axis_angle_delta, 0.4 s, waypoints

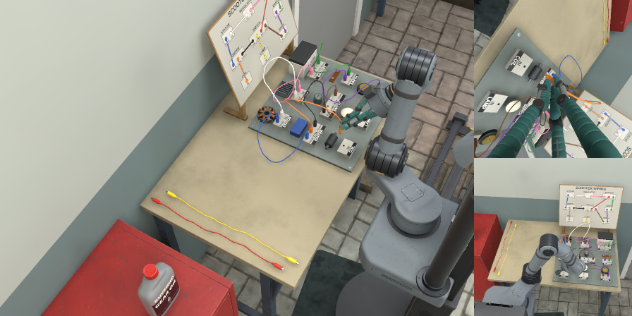R 385 -240 143, 58 32 -75, -5 93 36, 9. Base. Camera 2 911 1653, 34 -46 -82, -85 -52 -6

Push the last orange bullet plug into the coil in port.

position: -1.5 -1.3 -5.6; rotation: -0.71 -0.21 0.68 4.9; gripper: 0.9
base: 0.0 0.0 0.0
